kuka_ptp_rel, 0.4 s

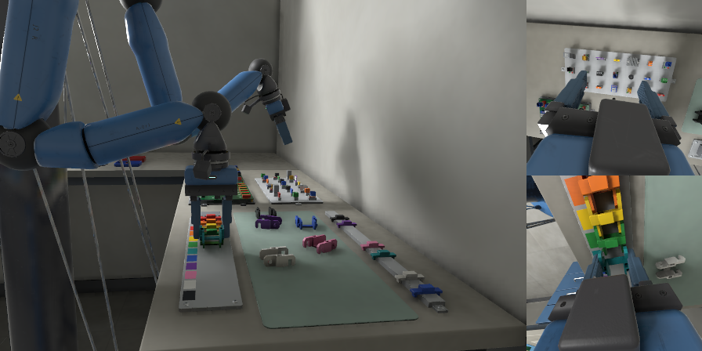R joints -9 -20 127 0 -106 -88, 302 -182 42, 1 0 -100, 99 11 1, 45. L joints 23 8 122 0 -105 -23, 492 391 182, 39 16 -91, 3 -99 -16, 94. Torso joints 761. Base. Camera 368 -916 278, 4 98 -17, 100 -4 2

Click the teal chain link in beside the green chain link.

R: PTP_REL {A1 0.02, A2 -0.48, A3 -3.54, A4 0.01, A5 4.02, A6 -0.01}
R: GRIP(35.7)
